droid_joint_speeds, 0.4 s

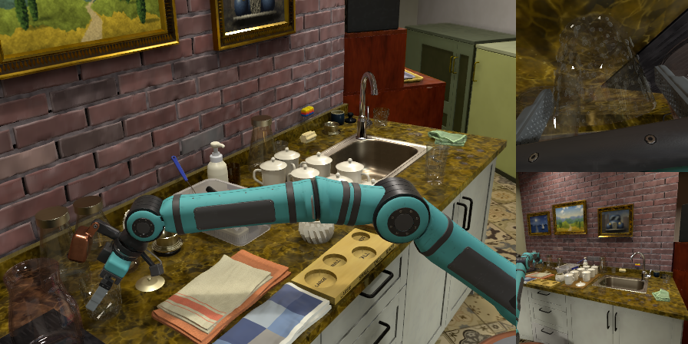R joints 2 45 49 0 49 0, 1198 -48 855, 60 -3 -80, 4 100 0, 110. Base. Camera 851 976 1549, -3 -92 -38, -100 5 -5

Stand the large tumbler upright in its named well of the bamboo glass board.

[0.00, 0.00, 0.00, 0.00, 0.00, 0.00, 0.36, 0.000, 0.000, 0.000]
